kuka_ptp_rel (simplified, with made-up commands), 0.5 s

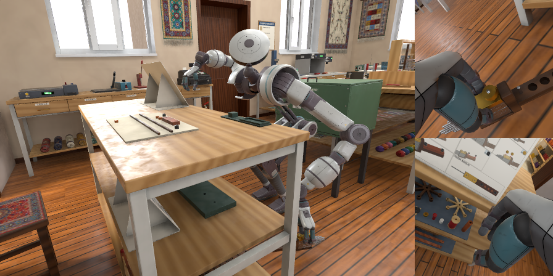R joints 104 123 -36 141 -76 62 -149, 466 -431 897, -1 -1 -100, 100 0 -1, 30, tips 21 33 153, 30 83 154, 6 83 154. L joints -7 34 -5 104 -24 -58 117, 209 507 110, 0 0 -100, -29 -96 0, 18, tips 22 -39 153, 30 -76 154, 7 -77 154. Torso joints 127. Camera 1108 1272 1034, -39 -88 -29, -91 42 -4

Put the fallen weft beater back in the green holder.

R: PTP_REL {A1 -0.53, A2 0.12, A3 0.12, A4 -0.10, A5 0.07, A6 -0.24, A7 -0.10}
R: GRIP(29.4)
L: PTP_REL {A1 -0.12, A2 -1.74, A3 1.55, A4 0.01, A5 -0.09, A6 0.61, A7 -2.24}
L: GRIP(2.9)
SET_torso({t1 4.5})
